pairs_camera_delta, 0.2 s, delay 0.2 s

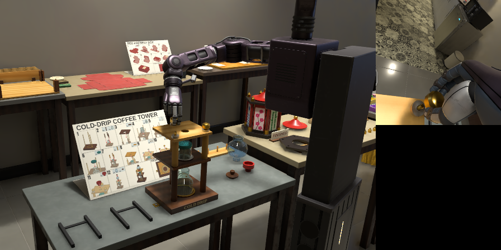R -40 -16 1358, -4 94 33, 8 33 -94, 22, tips 12 20 104, 20 54 106, 4 56 105, -9 36 47, -18 35 43. Base. Camera 777, 3 -94 -33

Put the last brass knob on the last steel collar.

position x=-1 y=+9 z=+2 grip=-15 thumb thumb_x=+1 thumb_y=+11 thumb_z=-2 index index_x=+0 index_y=-6 index_z=-1 middle middle_x=+1 middle_y=-5 middle_z=-2 ring ring_x=+0 ring_y=+0 ring_z=+0 little little_x=+0 little_y=+0 little_z=+0 | base forward=+0 left=+0 turn_left=+0.0
